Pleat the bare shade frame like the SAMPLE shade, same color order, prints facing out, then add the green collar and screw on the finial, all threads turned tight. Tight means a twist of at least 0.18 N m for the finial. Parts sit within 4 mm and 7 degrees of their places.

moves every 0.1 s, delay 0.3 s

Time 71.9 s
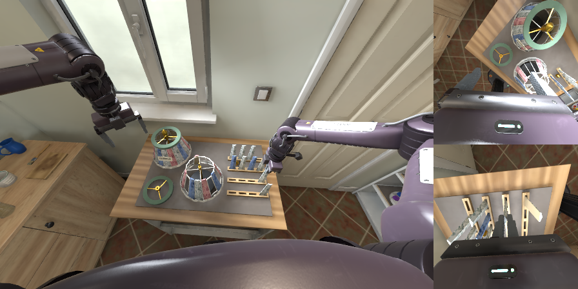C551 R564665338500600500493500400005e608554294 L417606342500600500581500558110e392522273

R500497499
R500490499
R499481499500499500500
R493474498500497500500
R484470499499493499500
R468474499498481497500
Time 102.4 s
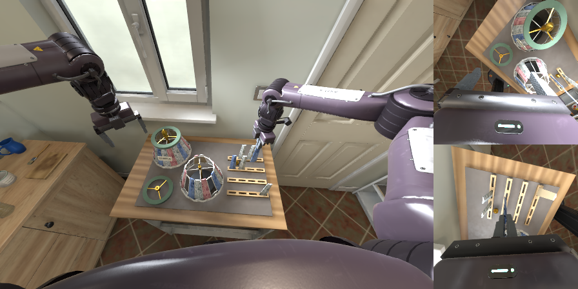C551 R550634357503600503534502406004e595538303 L417605342500600500581500558110e392521273

R466484498500461496500
R463492498500461496500
R461497498499462496500
R461501498499462495500e460492511
R462504498499462495500e458493509
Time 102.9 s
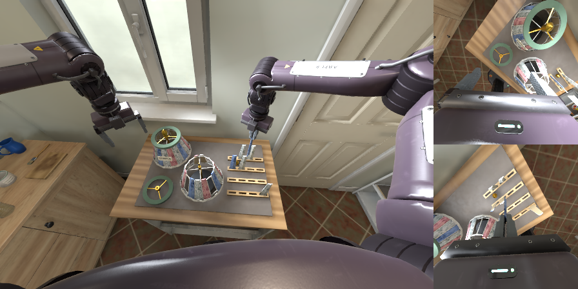C551 R536621356507600506589497454004e583529307 L417605342500600500581500558110e392521273

R462507498499462495500
R463510497498462495500
R464512497497462495500
R465514498497462494500
R464518498498464494500
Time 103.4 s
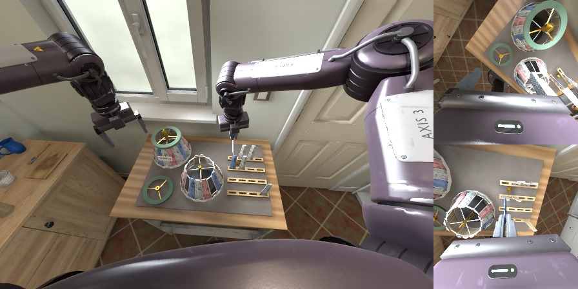C551 R515623356511599509596487525004e562526311 L417606342500600500581500558110e392521273

R463523498498466495500
R466525499498472496500
R474525499498481497500e466527499
R483523500499490498500e479532501
R492520500500496499500e489530502
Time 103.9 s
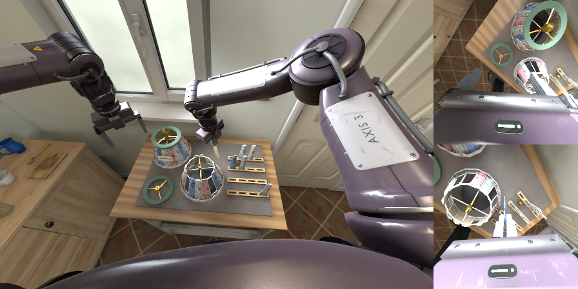C551 R494634356515598513557481580004e539532311 L417606342500600500581500558110e392521273

R498517501500498500500
R502516501
R502514500
R502511500
R502507500e497511500
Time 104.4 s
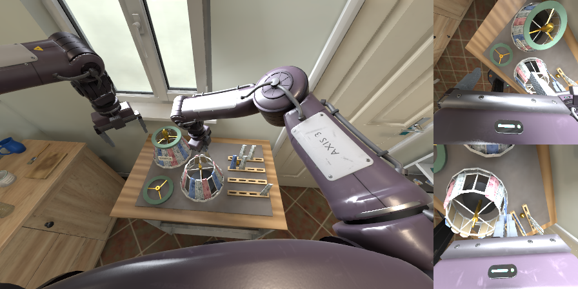C551 R487646356515598513543481588004e533544311 L418606342500600500581500558110e392521273

Re500509501
hold
R502499499
hold
hold
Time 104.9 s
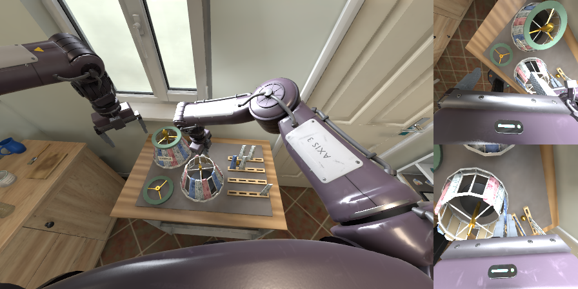C551 R487651357515598513544481588004e533548312 L418606342500600500581500558110e392521273

hold
hold
R503499498
hold
hold
hold
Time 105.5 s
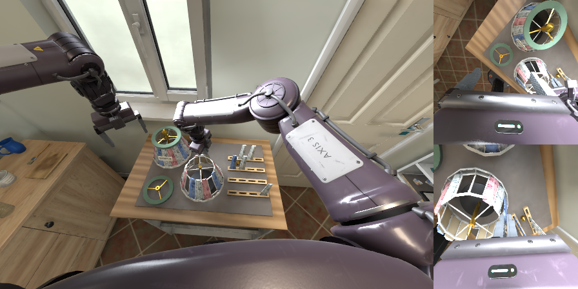C551 R487650357515598513544481588004e533548312 L418606342500600500581500558110e392521273

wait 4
R503502499
R503504499501500499500
R501505500
R500504501501500500500
R504504497503500503500e513508504
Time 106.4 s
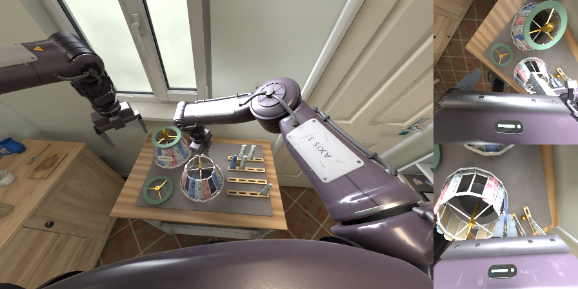C551 R488651357516598513544481588004e532548312 L418606342500600500581500558110e392521273

R508505493505499504500e524505508
R507505491507499503500
R503505490507499500500
R500503492505500499500
hold
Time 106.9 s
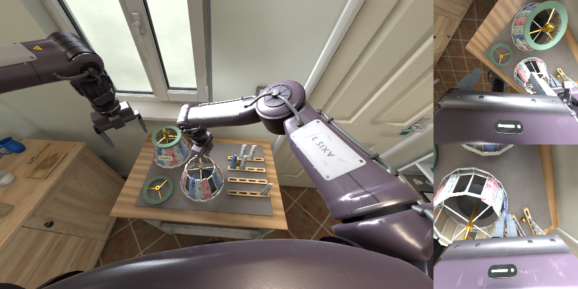C551 R489654356513597519543477587004e540550314 L418605342500600500581500558110e393521273

R500500499500500500500
hold
R503499499500500500516
hold
hold
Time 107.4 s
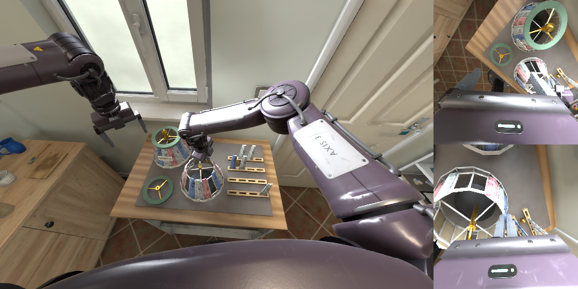C551 R489656354513596525543472586004e539550314 L417606342500600500581500558110e393521273

hold
R501498498
R500493497
R501486496
R509484497499499500500
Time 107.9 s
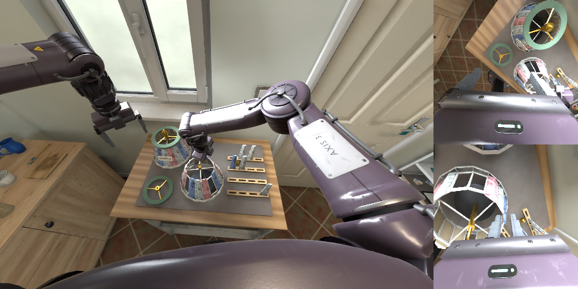C551 R489655354513596525543472586020e539550314 L417606342500600500581500558110e392521273

R520486499497496501500
R537495504493490502500
R550503508488485503500
R553510509486482504500
R550513508487481504500
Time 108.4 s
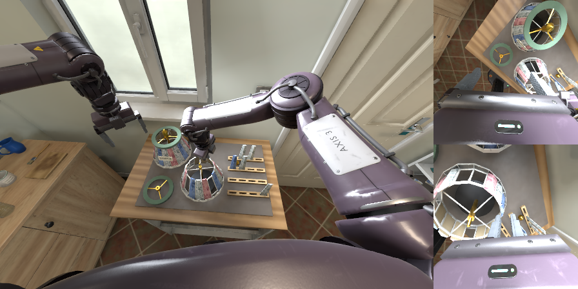C551 R494649354511597523539475589020e550544315 L418606342500600500581500558110e393521273

R542514506490485504500e526510499
R533514505493490503500e518515499
R522516502496494501500e507515500
R513517500
R507515501500499500500e498516502
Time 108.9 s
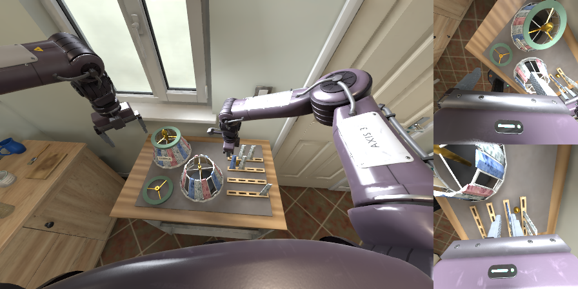C551 R519657358501600502511498599020e568548314 L417606342500600500581500558110e391522272

R503513499e499518499
R501508498
hold
hold
hold
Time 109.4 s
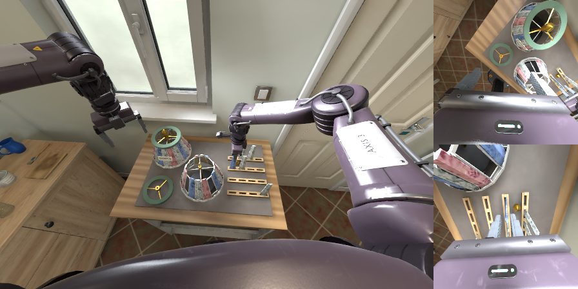C551 R525664359500600500507500600020e570554314 L417606342500600500581500558110e392521273

hold
hold
R500499499
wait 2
R501499499
hold
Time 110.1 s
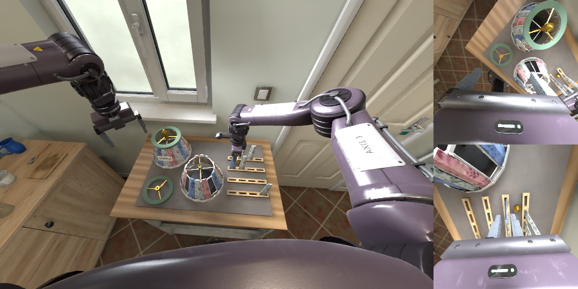C551 R524664359500600500507500600020e569554314 L417606342500600500581500558110e392521273

R501499499500500500480
hold
hold
hold
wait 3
R501499498
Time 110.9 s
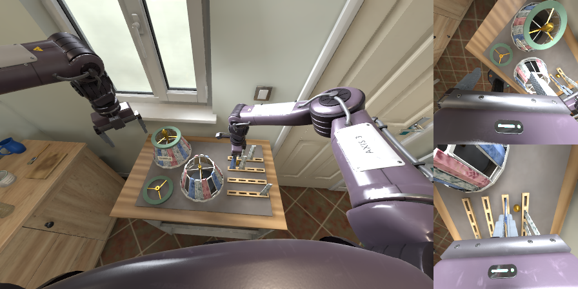C551 R524664360500600500507500600004e569554315 L417606342500600500581500558110e392521273

R501497498
R501490499
R500482500
R496473502500502500500
R489467506500506501500
R476467514500515502500
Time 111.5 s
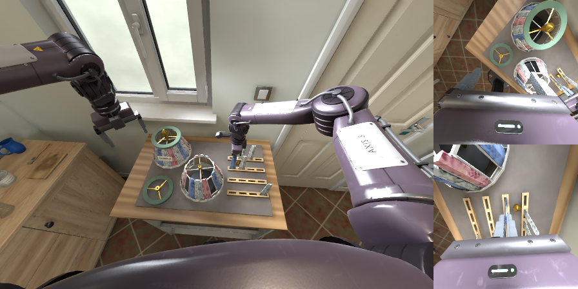C551 R524660360500600500507500600004e570552314 L417606342500600500581500558110e392521272

R464472520500525503500
R461479519499533503500
R463485515499536503500
R465488510499536504500
R465489506498536505500
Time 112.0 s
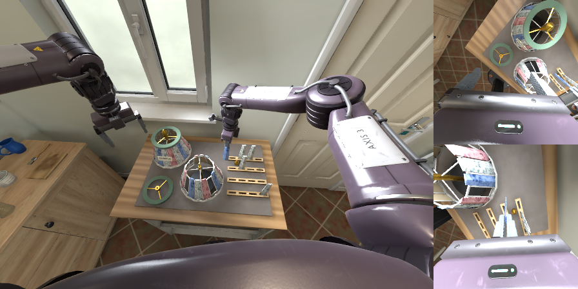C551 R510645368496600500542502591004e559549316 L417606342500600500581500558110e392521273

R465490503498537504500
R464492499497537504500
R463494494496536504500
R464496489496536504500
R466497483496536504500
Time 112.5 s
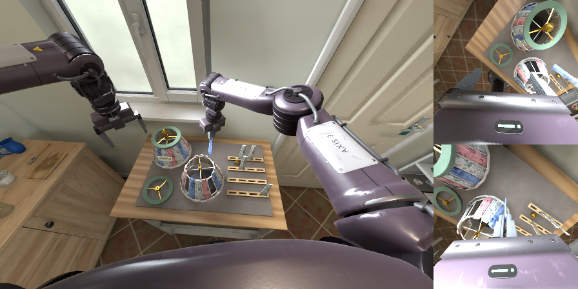C551 R489639372489599501590510542004e542553314 L417606342500600500581500558110e392521272

R470499476495536505500e497505500
R474502468495532505500e507506502
R478505464495527504500
R485507466496519502500
R491509471498511501500
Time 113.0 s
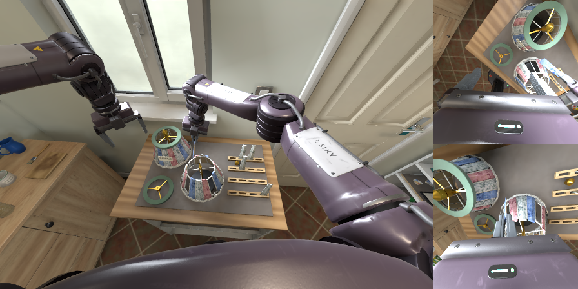C551 R470639362482598502595518476004e539557313 L418606342500600500581500558110e393521273

R495510479499505501500
R498512486
R499513493
R499514498500501500500
R500511500
